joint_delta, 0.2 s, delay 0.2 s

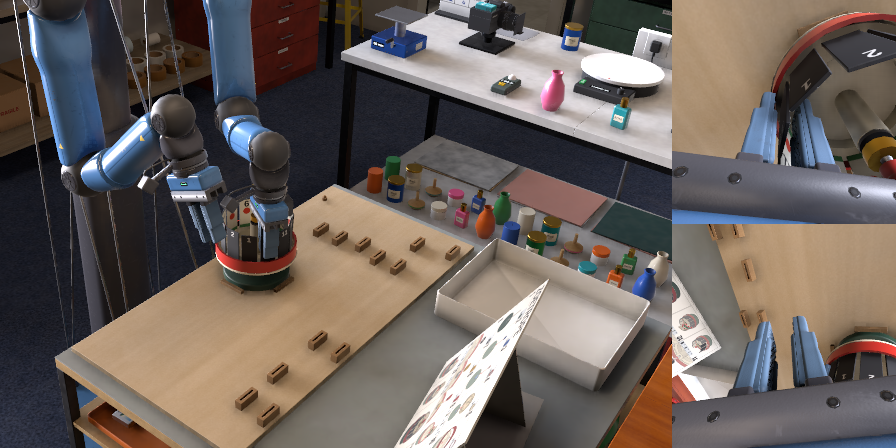R joints -2 -2 137 0 -113 -88, 439 -204 245, 38 1 -92, -92 0 -38, 18. L joints -36 13 97 0 -111 96, 428 -36 122, 0 0 -100, -87 50 0, 18. Torso joints 830. Base. Camera 1314 -1081 1066, -48 69 -54, 80 60 6

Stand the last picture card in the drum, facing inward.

L500503522501481500500 B500500500
